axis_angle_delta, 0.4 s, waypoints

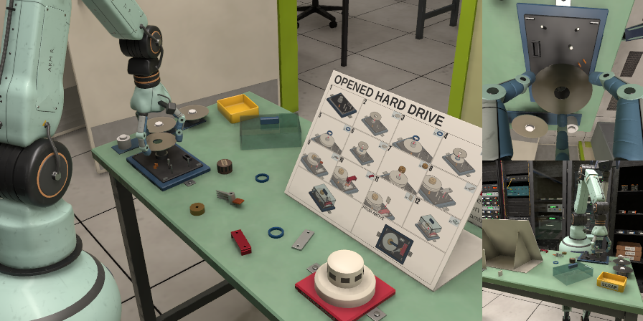R 372 64 68, 0 0 -100, -66 75 0, 86, tips 0 -53 147, 44 25 146, -44 24 147. Base. Camera -558 -813 748, 71 48 -51, 53 -85 -6

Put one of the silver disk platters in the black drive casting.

position: 0.5 -0.2 -1.3; rotation: -0.98 0.03 -0.18 0.1; gripper: 7.1; thumb: 0.0 0.3 0.0; index: -0.4 -0.3 0.0; middle: 0.5 -0.2 0.0
